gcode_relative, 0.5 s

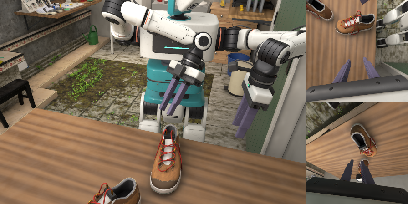R 420 -11 214, 44 -37 -82, 67 75 1, 28. L 487 225 212, 0 -14 -99, -100 0 0, 50. Base. Camera 1118 31 695, -83 -11 -54, -14 99 1

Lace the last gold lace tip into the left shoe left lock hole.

T1 G91 G1 X-4.2 Y-58.8 Z38.2 A0.1 B0.1 C-11.0 S49.5
T2 G91 G1 X-3.7 Y-7.4 Z7.5
